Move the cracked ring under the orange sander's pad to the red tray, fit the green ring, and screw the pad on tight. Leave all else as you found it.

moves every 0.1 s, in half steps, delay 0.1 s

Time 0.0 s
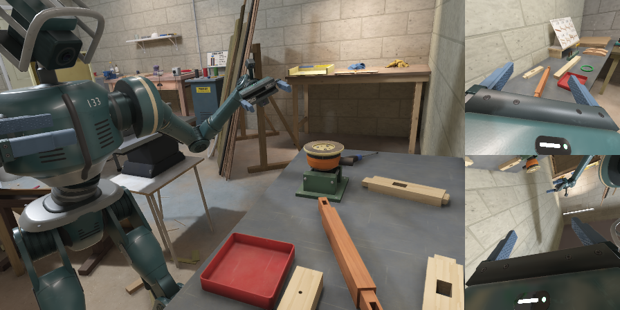C520 R438524362573508568433493574110e368586344 L526539467525506403409535479110e460586538

hold
R500494500 L500494500
R500482500e500482500 L500480500e500482500
R500464500e500464500 L500464500e500464500
R500452500e501452499 L500452500e501452501
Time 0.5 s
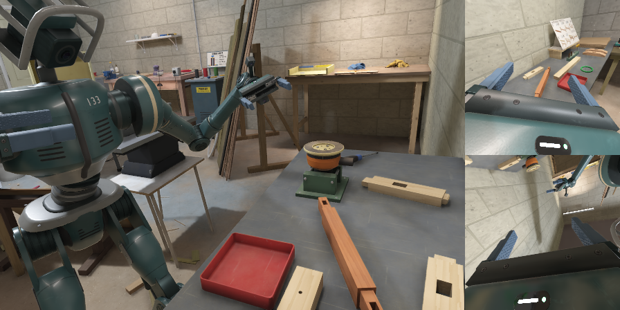C520 R438521362573508568433493574110e369584344 L526536467525506403409535479110e460585538

R500448500e503450497 L500450500e504452501
R500450500e501452499 L500450500e503454500
R500460500e497458503 L500460500e497458497
R500478500e494474506 L500478500e493472499
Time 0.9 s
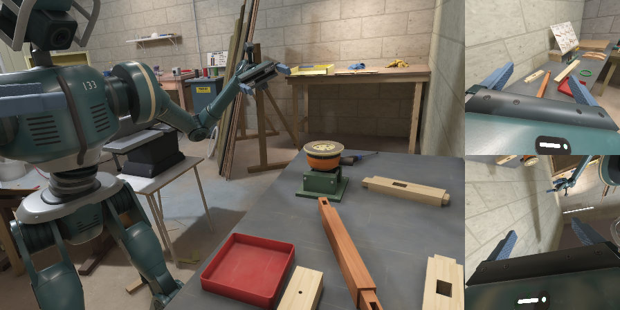C520 R438510362573508568433493574110e369574344 L526526467525506403409535479110e461575538

R500494500
hold
hold
hold
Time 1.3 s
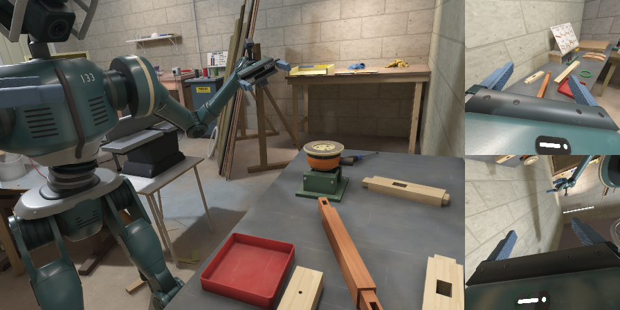C520 R438509362573508568433493574110e368571344 L526524467525506403409535479110e460571538

hold
B501501501
B503505505
L500500500 B506509511
B509514516
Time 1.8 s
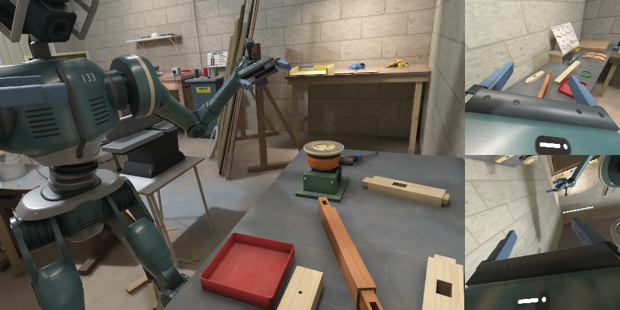C520 R441509363572508569432493573110e372571345 L528524469526506404409535478110e461571539

B512519521
B515524525
B517528530
B519531534
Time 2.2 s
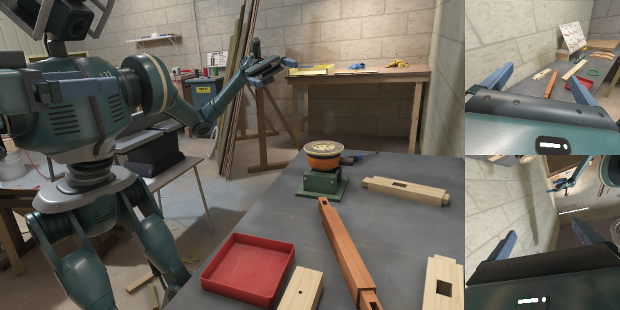C520 R455509369568508573428493569110e384571346 L536524480532506405410535472110e464571545

B521534537
B522536539
B523538542
B524539543
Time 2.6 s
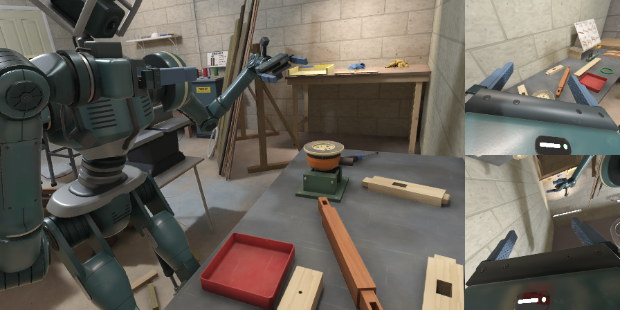C520 R480509381560508580421493560110e411571351 L548524501542506409414535463110e469571557

B525540544
B524540543
B524540543
B523538541
